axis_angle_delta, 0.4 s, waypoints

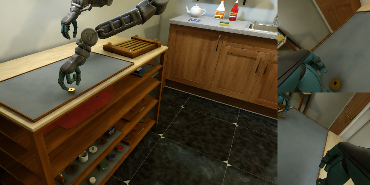R 384 -222 976, 0 0 -100, 100 -1 0, 26, tips 15 27 124, 24 67 125, 6 67 125, -10 40 66. L 650 130 875, -1 0 -100, -100 7 1, 42, tips 15 -18 124, 24 -75 125, 6 -75 125, -10 -40 66. Base. Camera 1091 824 1295, -70 -51 -50, -61 79 5

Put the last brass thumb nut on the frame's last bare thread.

right position: 0.0 0.0 0.0; rotation: 0.06 -0.06 1.00 0.5; gripper: 2.6; index: 0.0 0.1 0.0; middle: 0.0 0.0 0.1; ring: 0.0 0.0 0.0
left position: -0.3 -1.3 -1.7; gripper: 4.2; thumb: -0.1 0.0 0.0; index: 0.0 0.0 0.0; middle: 0.0 0.0 0.0; ring: 0.0 -0.1 0.0
base: 0.0 0.0 0.0
